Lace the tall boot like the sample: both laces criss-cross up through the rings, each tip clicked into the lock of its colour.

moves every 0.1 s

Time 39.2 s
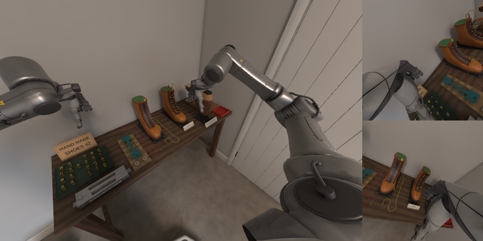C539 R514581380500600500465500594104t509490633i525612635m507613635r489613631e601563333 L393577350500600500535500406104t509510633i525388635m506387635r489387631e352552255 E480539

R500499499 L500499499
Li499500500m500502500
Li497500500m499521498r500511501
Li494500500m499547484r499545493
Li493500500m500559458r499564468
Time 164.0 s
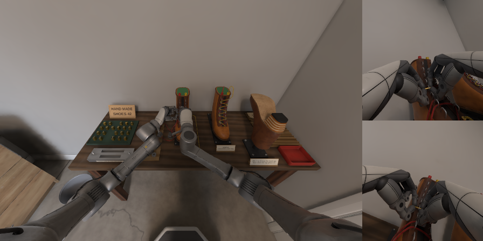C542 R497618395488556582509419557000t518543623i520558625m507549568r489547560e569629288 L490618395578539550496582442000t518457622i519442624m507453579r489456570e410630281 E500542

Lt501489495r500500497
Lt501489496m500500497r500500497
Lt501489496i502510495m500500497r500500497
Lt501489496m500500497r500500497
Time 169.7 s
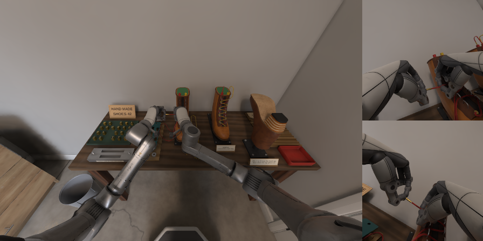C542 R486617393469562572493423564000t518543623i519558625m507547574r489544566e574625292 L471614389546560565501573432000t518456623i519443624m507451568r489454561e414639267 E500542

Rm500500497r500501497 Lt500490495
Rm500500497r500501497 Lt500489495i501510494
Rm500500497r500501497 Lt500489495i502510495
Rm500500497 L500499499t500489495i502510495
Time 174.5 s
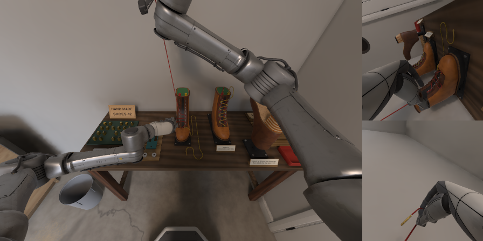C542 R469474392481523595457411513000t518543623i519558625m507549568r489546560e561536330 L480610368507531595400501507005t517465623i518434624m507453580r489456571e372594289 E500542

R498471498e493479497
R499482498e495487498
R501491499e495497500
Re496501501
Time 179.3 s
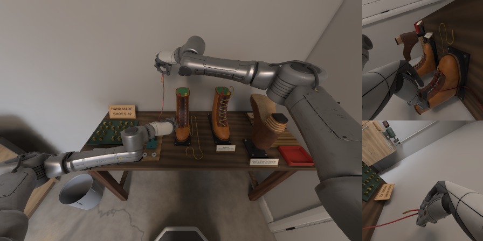C542 R471564411478583552409463520000t518542623i519557624m507549568r489546560e576537328 L480610368508531595400501508005t517465623i518434624m507453580r489456571e372594289 E500542

R504576500487491489500
R503573498488491489500 L500499500
R505563492489492489500 L501501505
R507549485490493490500 L501502510
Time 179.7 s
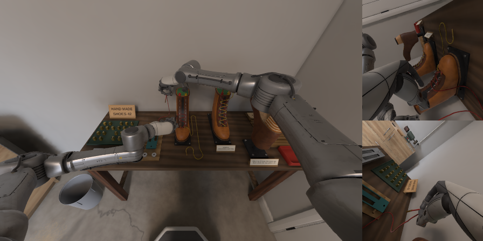C542 R473595409487593534403482513000t518542623i519557624m507549568r489546560e568547330 L480610369508531595400501508005t517465623i518434624m507453580r489456571e372594289 E500542

R510533477492494492500e498510500 L502504515
R512522470493495493500e507501499 L502506520
R513516468493495493500t501510497 L502507522500500501500
R513515470493495494500t501510497 L502507520
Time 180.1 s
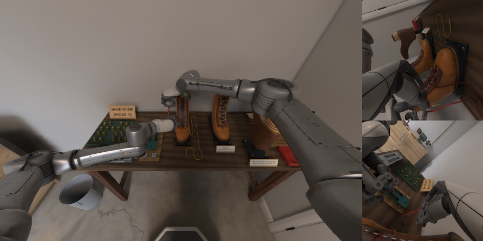C542 R478609398495597523400493506000t518542623i519557624m507549568r489546560e571550329 L480614377508531595400500508005t517465623i518434624m507453580r489456571e375595292 E500542

R509513477495496495500 L501506515
R506508485497498497500t501510496 L500503510
R503502491 L501500504
R502499496499500499500
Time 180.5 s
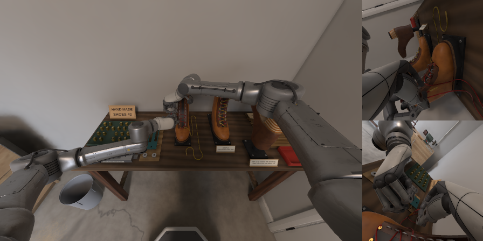C542 R481613391499598518400498502000t518543624i519557624m507549568r489546560e574550329 L480616382508531595400500508005t517465623i518434624m507453580r489456571e377596293 E500542

Rt501510496 L501499499
Rt501510496
R500499499t501510496
Rt501510496
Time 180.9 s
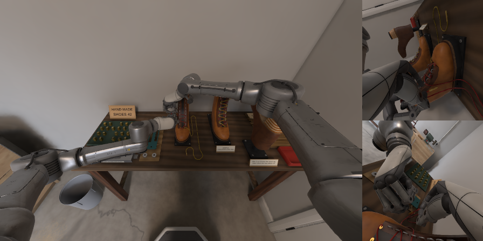C542 R481613391500599517400499503000t518543624i519557624m507549568r489546560e574550329 L480616382508531595400500508005t517465623i518434624m507453580r489456571e377596293 E500542

Rt501510496
R500499499t501510496
Rt501510496
Rt501510496
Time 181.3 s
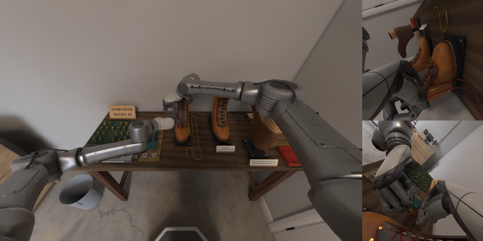C542 R481613391500599517400499503000t518543624i519557624m507549568r489546560e573550329 L480616382508531595400500508005t517465623i518434624m507453580r489456571e377596293 E500542

Rt501510496
Rt501510496
Rt501510496
Rt501510496
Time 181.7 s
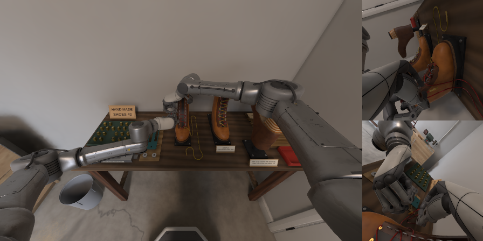C542 R481613391500599517400499503000t518543624i519557624m507549568r489546560e573550329 L480616382508531595400500508005t517465623i518434624m507453580r489456571e377596293 E500542

Rt501510496
Rt501510496
Rt501510496 L502500503500500499500
Rt501510496 L503503509500500497500
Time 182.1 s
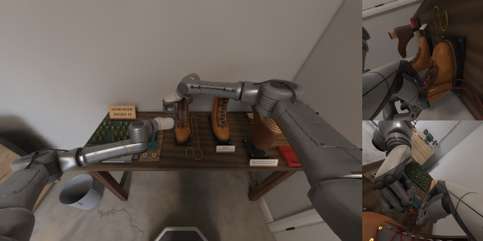C542 R481613391500598517400499503000t518543624i519557624m507549568r489546560e573550329 L481616383508531595400501508005t517465623i518434624m507453580r489456571e378596294 E500542

Rt501510496 L503504513
Rt501510496 L502504513500500498500
Rt501510496 L502503510
Rt501510496 L501502506
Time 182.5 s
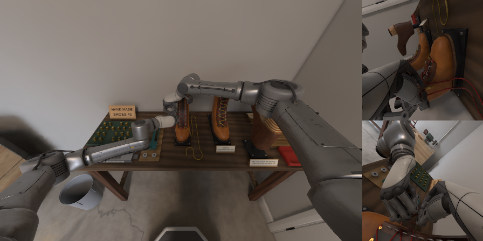C542 R481613391500599517400499503000t518543624i519557624m507549568r489546560e573550329 L481618388509531595400504508005t517465623i518434624m507453580r489456571e381600294 E500542

Rt501510496 L501500503
Rt501510496
Rt501510496
Rt501510496 Lt500498500i500501500
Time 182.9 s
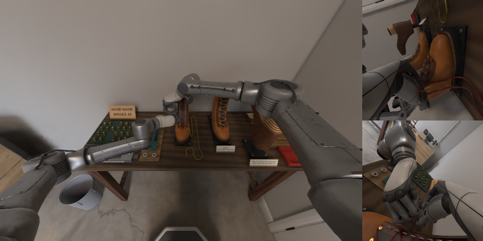C542 R481613391500598517400499503000t518543624i519557624m507549568r489546560e573550329 L481618389509531595400504508005t517465623i518434624m507453580r489456571e382600295 E500542

Rt501510496 Lt501495500i501505500
Rt501510496
Rt501510496 Lt501494500i501505500
Rt501510496 Lt501494500i500505500
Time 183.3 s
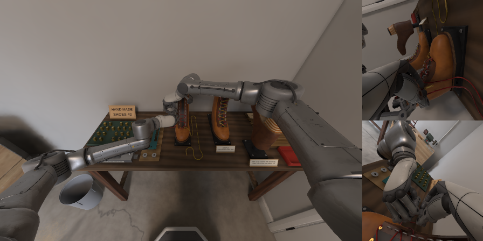C542 R481613391500599517400499503000t518543624i519557624m507549568r489546560e573550329 L481618389509531595400504508000t518460623i519438624m507453580r489456571e382600295 E500542

Rt501510496 Lt501494500i500505500
Rt501510496 Lt501495500i500505500
Rt501510496 Lt501494499i501506499
Rt501510496 Lt501496498i501504498
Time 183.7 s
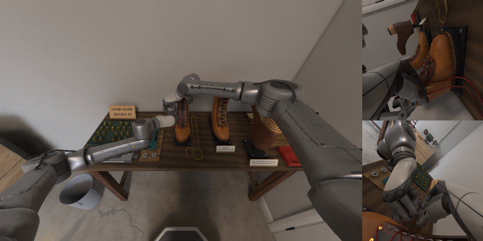C542 R481613391500599517400499503000t518543624i519557624m507549568r489546560e573550329 L481618389509531595400504508000t518456624i519441625m507453580r489456571e382600295 E500542

Rt501510496 Lt501494497i501506497m500500498r500500498
Rt501510496 Lm500500496r500500497
Rt501510496 Lt501494498r500500497
Rt501510496 Lm500500497r500500497
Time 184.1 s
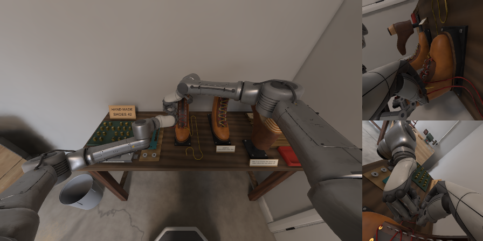C542 R481613391500599517400499503000t518543624i519557624m507549568r489546560e573550329 L481618389509531595400504508000t518456623i519441625m507453577r489456569e382600295 E500542

Rt501508497i501493497m500500501r500500501 Lm500500497r500499497
Rt500501498i500500498m500499505r500498505
Rt499495498i499507499m499499510r500497508 Lt501494498
Rt499493499i499509500m499499507r500499506 Lr500500499
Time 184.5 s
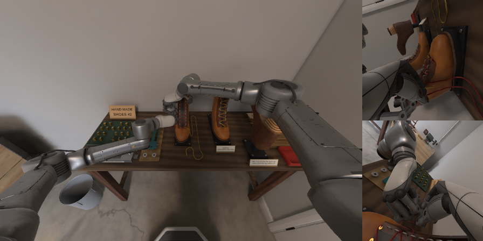C542 R481613391500599517400499503000t518541623i519559623m507547572r489544565e573550329 L481618389509531595400504508000t519456623i519441625m507453574r489455566e382600295 E500542

Rt499492499i499508500r500499506 Lm500500499
Rt499496500i499504500m500500502r500500504
Ri500501500m500500502 Lt501494497
Rm500500502 Li501506497m500500499
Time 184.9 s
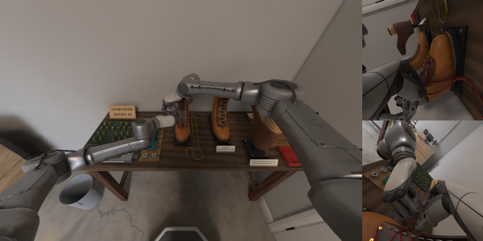C542 R481613391500599517400499503006t517535622i518567624m507547577r489543571e573550329 L481618389509531595400504508000t519455623i519441625m507453573r489456565e382600295 E500542

R501496498i500499500m500500502 Lt501493497r500499499
R503491497m500500502
R511485497505503501500m500500502 L501498497499496499500m500500499
R521481496511507502500 L502497495497491498500r500500499
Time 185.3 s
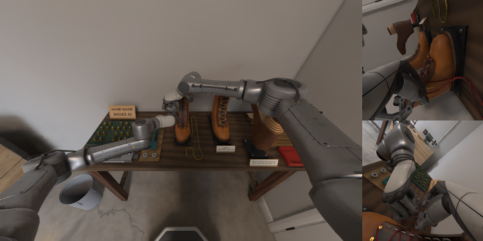C542 R483610391500598520400499504006t517535622i518567624m507547579r489544571e577548328 L482618389507531595400505506000t519455623i519441625m507453572r489455564e382600294 E500542

R530482494514513505500 L503495494495484496500
R535488493512518510500 L505493492494477492500i501507497m500500499
R535495492508521514500 L506493492495474488500t501492497r500500499e534536497
R533498492506522517500 L507493494497474484500t501492497e542542494
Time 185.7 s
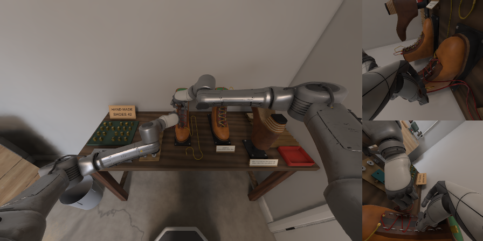C542 R495603389495593537405484527006t517535622i518567624m507547580r489544571e597550321 L482616387484540590404515476000t519455623i519442625m507453571r489455563e391609294 E500542

R531500493503522519500 L508494496501474480500t501492497e550545488
R529501494501522521500 L508494497504475478500
R526504496499523524500 L509493498507477476500
R522507499497523525500 L511493500509479473500t501493497
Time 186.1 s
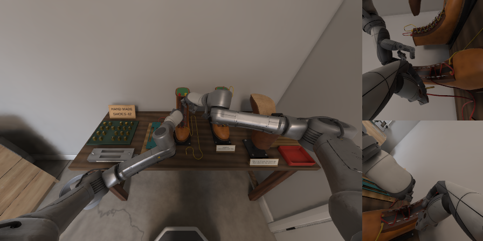C542 R507603387480588542428458555006t517535622i518567624m507547580r489544571e611576308 L484613386467545583428544447000t519455623i519442625m507453571r489455563e412626287 E500542

R519509501495522526500 L511494501510482470500e551524480
R518510503492522526500 L510494501511487468500e533511490
R516512503490521526500 L508493500512492466500e510499504
R515512503488519525500 L507493501514496463500e503498505
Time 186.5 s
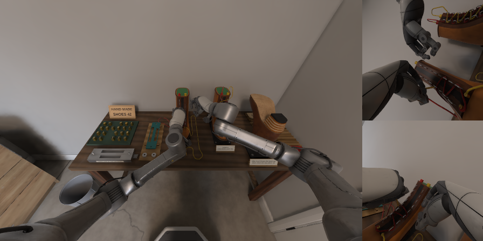C542 R513606388460582542468445577006t517535622i518567624m507547580r489544571e609601295 L489611386473548583469578445000t519455623i519442625m507453571r489455563e425633283 E500542

R511512503487515522500 L506495504514499467500e506501501
R505511504487509519500 L507498506512501474500e509501501
R500509504490504513500 L506500507508501484500
R497504504495501506500 L504501507503500493500
